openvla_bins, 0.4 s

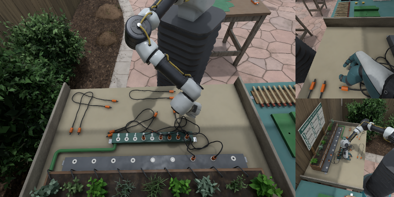R 209 32 802, -13 -4 99, 94 32 14, 15, tips 14 25 125, 15 69 126, 7 43 74, -10 40 66, -21 39 59. Base. Camera 758, -4 -56 -83

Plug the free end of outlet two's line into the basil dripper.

97 135 129 115 149 77 40 128 128 128 128 128 128 128 128 128 128 128 128 128 128 128 128 128 128
